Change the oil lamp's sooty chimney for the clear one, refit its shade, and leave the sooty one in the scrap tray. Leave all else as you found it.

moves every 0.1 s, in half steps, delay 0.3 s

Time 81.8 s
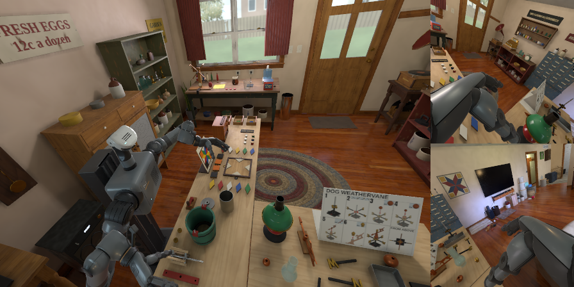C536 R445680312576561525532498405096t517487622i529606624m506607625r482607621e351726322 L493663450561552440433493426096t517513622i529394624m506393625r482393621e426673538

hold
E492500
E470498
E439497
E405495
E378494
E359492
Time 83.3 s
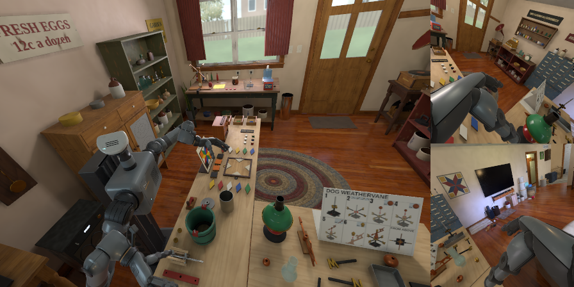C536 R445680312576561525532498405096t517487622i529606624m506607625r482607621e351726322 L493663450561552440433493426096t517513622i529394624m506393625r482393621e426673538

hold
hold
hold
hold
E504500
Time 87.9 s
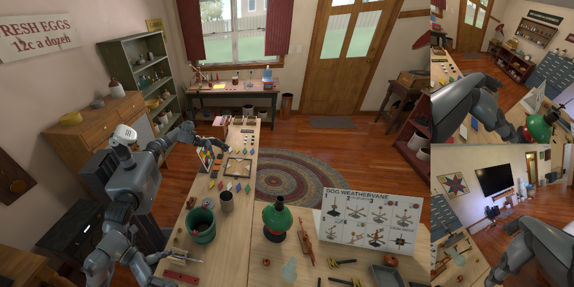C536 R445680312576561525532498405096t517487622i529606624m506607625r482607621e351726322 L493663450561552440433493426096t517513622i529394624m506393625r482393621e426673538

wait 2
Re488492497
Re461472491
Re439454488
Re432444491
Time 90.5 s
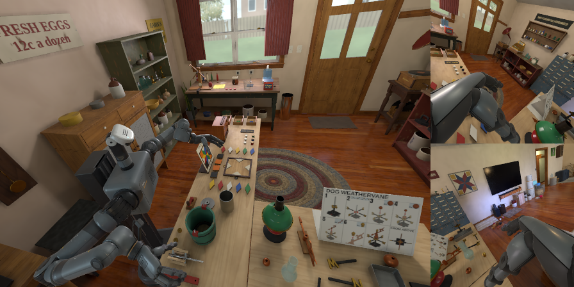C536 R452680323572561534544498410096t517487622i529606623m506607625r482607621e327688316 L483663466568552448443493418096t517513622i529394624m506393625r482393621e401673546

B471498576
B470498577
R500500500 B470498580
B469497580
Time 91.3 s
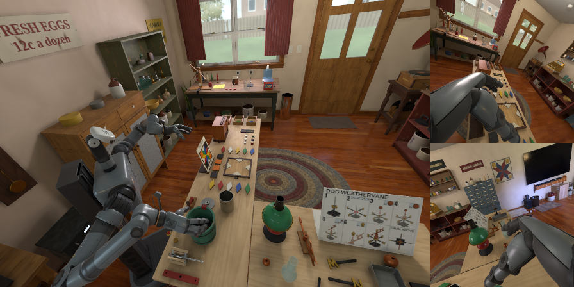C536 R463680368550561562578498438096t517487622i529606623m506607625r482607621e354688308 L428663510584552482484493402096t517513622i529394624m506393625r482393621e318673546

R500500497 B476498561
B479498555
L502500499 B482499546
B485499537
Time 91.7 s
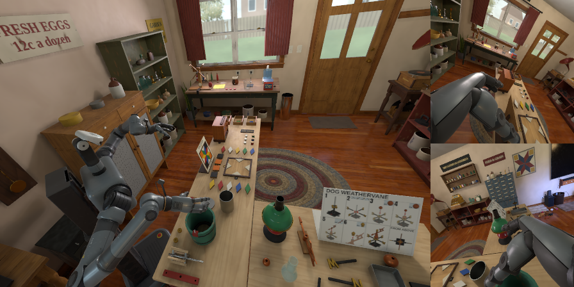C536 R461679391536561571590498456096t517487622i529606623m506607625r482607621e367688308 L396663522586552501505493400096t517513622i529394623m506393625r482393621e282673534

R502502499 L504500500 B488499529
B493499520
R502500499 B497499510
L505502502
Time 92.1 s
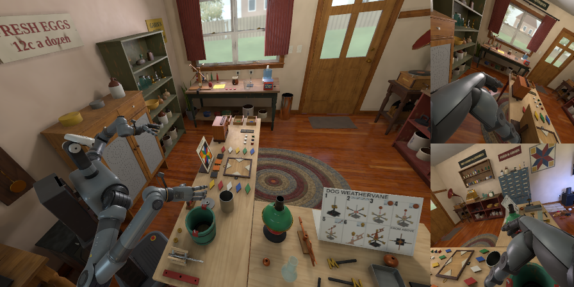C536 R457679404526561575595498469096t517487622i529606623m506607625r482607621e374688309 L375663525585552512518493402096t517513622i529394623m506393625r482393621e263673524

hold
R501500497
R499500498
hold
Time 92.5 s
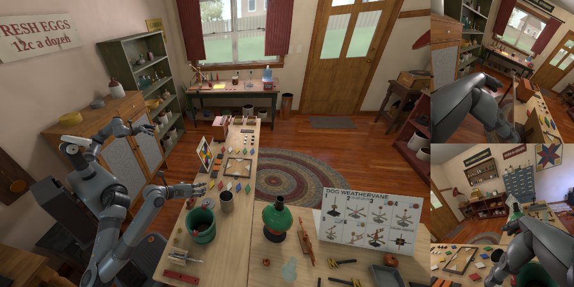C536 R456679406524561576596498471096t517487622i529606623m506607625r482607621e375688309 L372663525584552514521493402096t517513622i529394623m506393625r482393621e261673522

hold
L500500500
hold
hold
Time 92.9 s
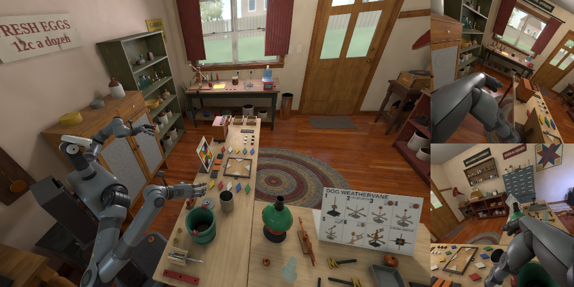C536 R456680406524561576596498471096t517487622i529606623m506607625r482607621e375689309 L372663525584552515521493402096t517513622i529394623m506393625r482393621e261673522

B500500500
L502500499501502502500
L508504494504510505500e492486497
L517508489510520509500e484474494
L520512485514530513500e473460488
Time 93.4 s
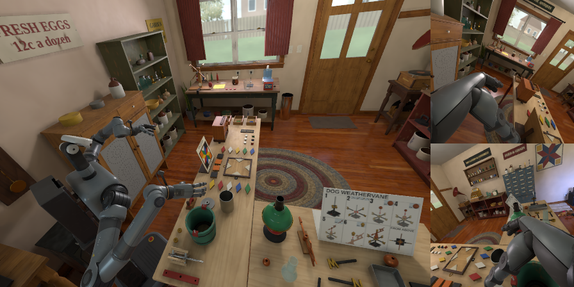C536 R456680406524561576596498471096t517487622i529606623m506607625r482607621e375689310 L372663525584552515521493402096t517513622i529394623m506393625r482393621e261673522

L521514483518538516500e464452482
L517512484520542516500e458448477
L511508489520542511500e453450470
L502502495518538506500e450452465
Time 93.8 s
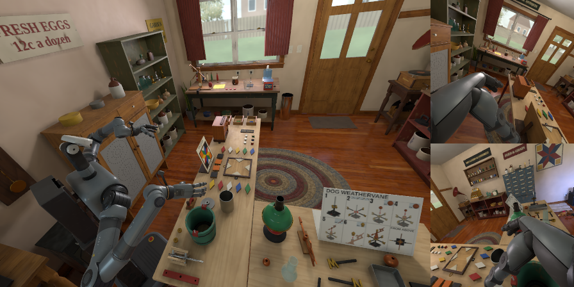C536 R456680406524561576596498471096t517487622i529606623m506607625r482607621e375689310 L375665523581558505504503400096t517513622i529394623m506393625r482393621e256665520

L496494502515530500500e455458465
L492488508514522496500e464466467
L492490508509514496500e472478475
L495494504506508498500
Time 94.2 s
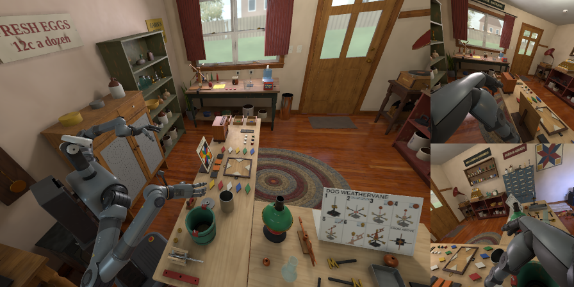C536 R456680406524561576596498471096t517487622i529606623m506607625r482607621e375689310 L377667520576564492478515404096t517513622i529394623m506393625r482393621e249658515

hold
hold
hold
Le502508504
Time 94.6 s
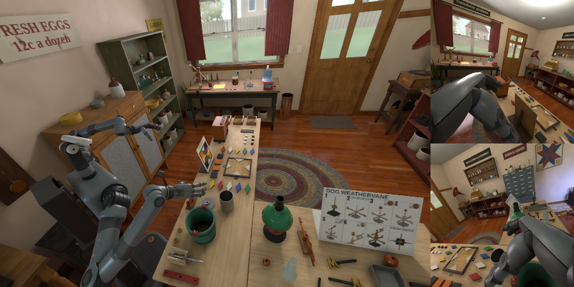C536 R456680406524561576596498471096t517487622i529606623m506607625r482607621e375689310 L376665521576564488466523409096t517513622i529394623m506393625r482393621e243652510

Le502524510
Le506538515
Le507544517
L500498500e512552519
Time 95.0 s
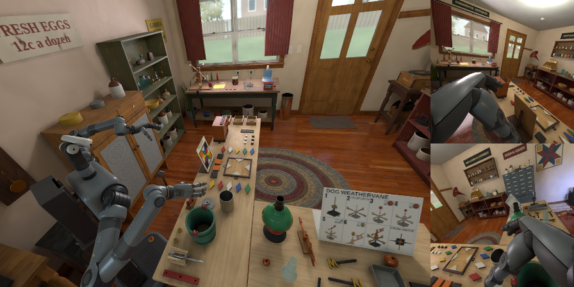C536 R456680406524561576596498471096t517487622i529606623m506607625r482607621e375689310 L376665521576564488466523409096t517513622i529394623m506393625r482393621e243653510

L500498500e518564521
Le522574521
Le527574517
Le533582516
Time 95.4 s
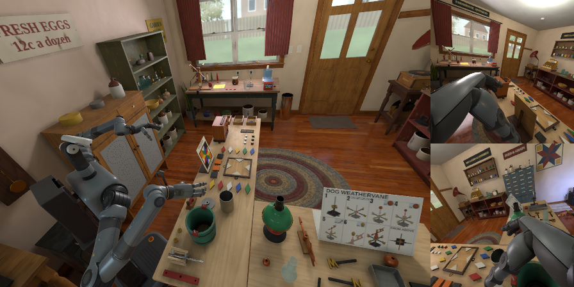C536 R456680406524561576596498471096t517487622i529606623m506607625r482607621e375689310 L376665521576564488466522409096t517513622i529394623m506393625r482393621e246666515

L500498500e540586513
Le547586508
Le554584503
Le559582497
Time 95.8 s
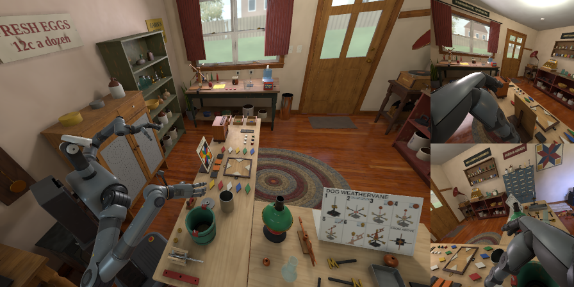C536 R456680406524561576596498471096t517487622i529606623m506607625r482607621e375689310 L376665521576564487466522409096t517513622i529394623m506393625r482393621e253684518

Le563580491
Le567576485
L500500500e574570480
L500498500e574564475
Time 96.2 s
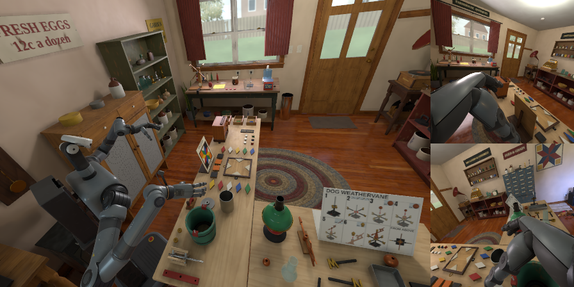C536 R456679406524561576596498471096t517487622i529606623m506607625r482607621e375689310 L376665521576564487466522409096t517513622i529394623m506393625r482393621e262697518

Le576558468
Le578552463
L501500502502498499500e578546458
Le573538458
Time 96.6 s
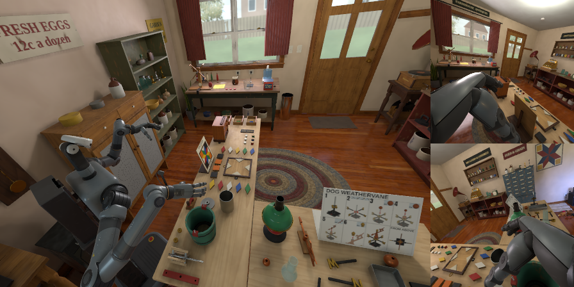C536 R456680406524561576596498471096t517487622i529606623m506607625r482607621e375688310 L376665521576564487466522409096t517513622i529394623m506393625r482393621e282716512

L502498499500500500500e547520473
Le518506490
hold
L498500501
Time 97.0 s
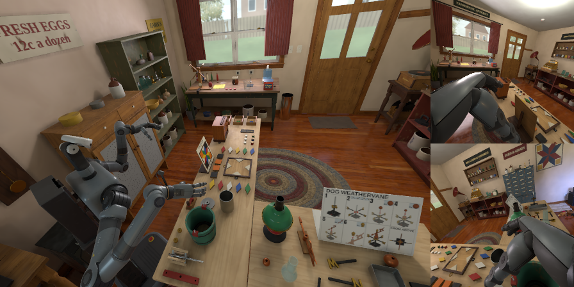C536 R456680406524561576596498471096t517487622i529606623m506607625r482607621e375689310 L376665521576563488466522409096t517513622i529394623m506393625r482393621e294723505

hold
B500500502
B502500510
B505500525
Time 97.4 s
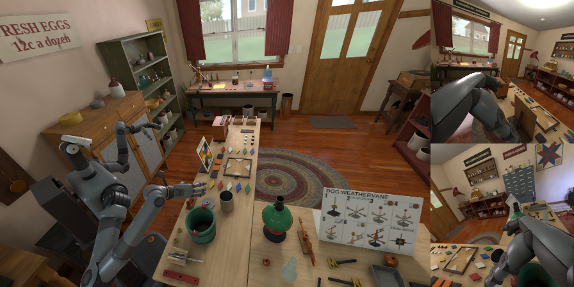C536 R456680406524561576596498471096t517487622i529606623m506607625r482607621e375688310 L376665521576563487466522409096t517513622i529394623m506393625r482393621e297724504

R500500504 L499500503 B508500543
L498502505 B510501557
B512501566
R499500502 L496500501 B513501570
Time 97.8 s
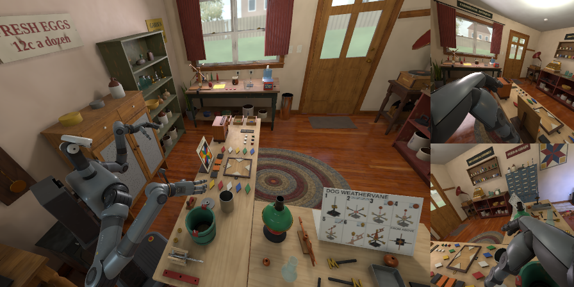C536 R456680413521560577597498475096t517487622i529606623m506607625r482607621e378689312 L371664524577564491470523407096t517513622i529394623m506393625r482393621e294724504

B513501572
B513501571
B512501565
B511501554
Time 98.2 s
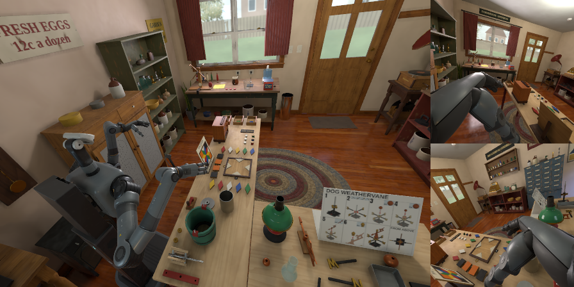C536 R454680450503561579600498497096t517487622i529606623m506607625r482607621e401688335 L346665539577564508491522403096t517513622i529394623m506393625r482393621e274724502

L500500500 B508500541
L502500498 B505500526
R502498494 B502500510
L504498496 B503500500
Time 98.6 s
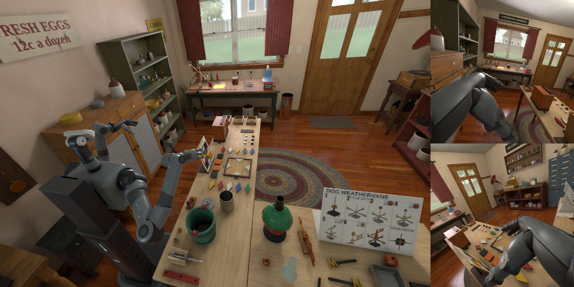C536 R447680475491561579599498513096t517487622i529606623m506607625r482607621e412688351 L326665546575563520507522403096t517513622i529394623m506393625r482393621e263724498

B505500498
B509500499
R500502504 B513500500
B517500501
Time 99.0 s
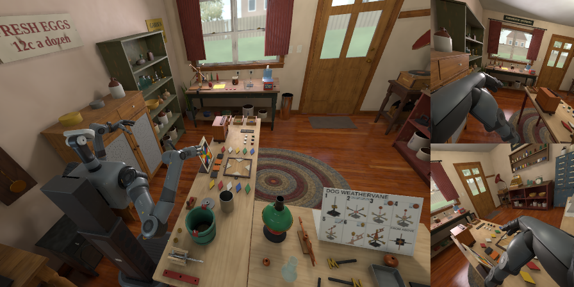C536 R445679479488561579599498516096t517487622i529606623m506607625r482607621e415688357 L323665547574563522510523403096t517513622i529394623m506393625r482393621e259724497

B520500501
B523500501
B527500501
B531500502
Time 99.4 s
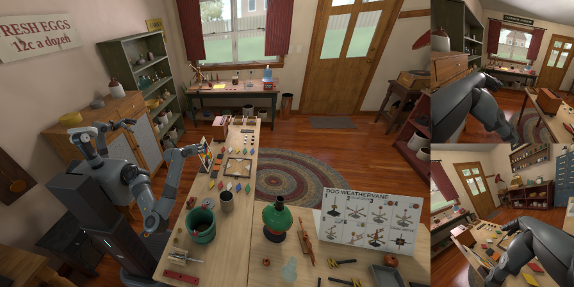C536 R447680486489561579599498516096t517487622i529606623m506607625r482607621e416689364 L325665555574563522510522403096t517513622i529394623m506393625r482393621e261724505

B534500502
B537500502
B540500501
B543500501
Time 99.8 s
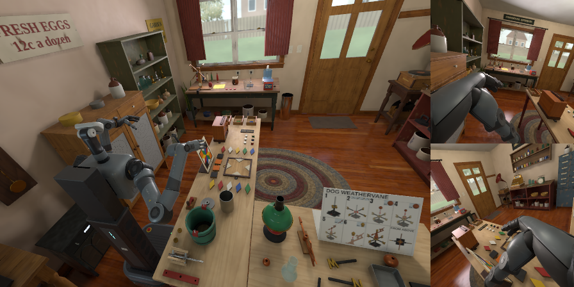C536 R449680499488561579599498516096t517487622i529606623m506607625r482607621e419689377 L327665567574563522510522403096t517513622i529394623m506393625r482393621e263724517

B547500501
B550500501
B552500501
B555500501
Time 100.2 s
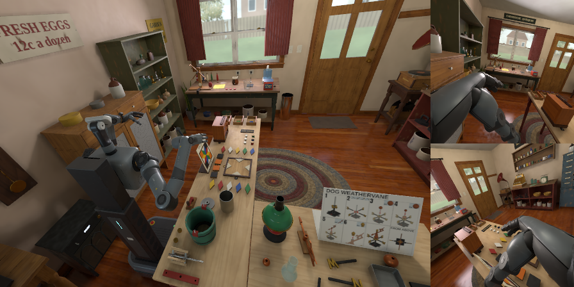C536 R452680518488560579599498516096t517487622i529606623m506607625r482607621e422689396 L330665586574563522510522403096t517513622i529394623m506393625r482393621e266724536

B558500501
B560500501
B562500501
B564500501
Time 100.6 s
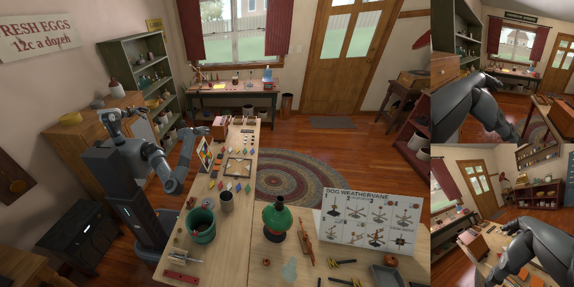C536 R457680542488560579599498517096t517487622i529606623m506607625r482607621e427689420 L334665609574563523510522403096t517513622i529394623m506393625r482393621e271724559

B566501501
B568501501
B569500500
B570500499
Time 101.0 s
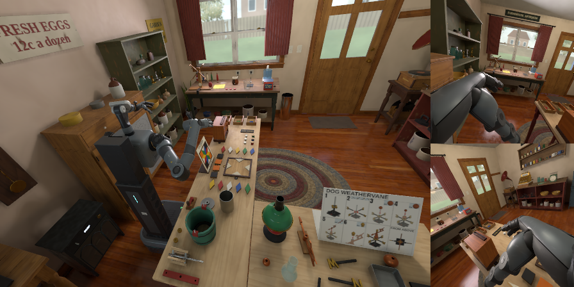C536 R461680566488561579599498517096t517487622i529606623m506607625r482607621e431689440 L338665633574564523511522403096t517513622i529394623m506393625r482393621e274724579

B572500500
B574500501
B575500501
B575500502
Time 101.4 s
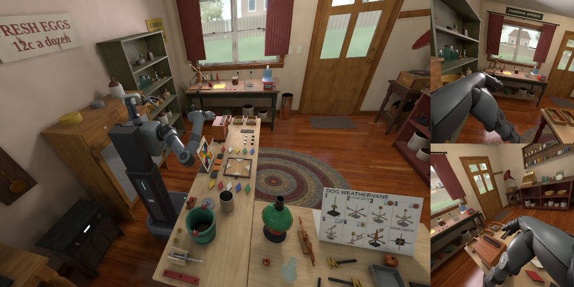C536 R467680600487561579598498517096t517487622i529606623m506607625r482607621e438689478 L344665667574564523511522403096t517513622i529394623m506393625r482393621e281724616

B576500502
B576500501
B576500501
B576500501
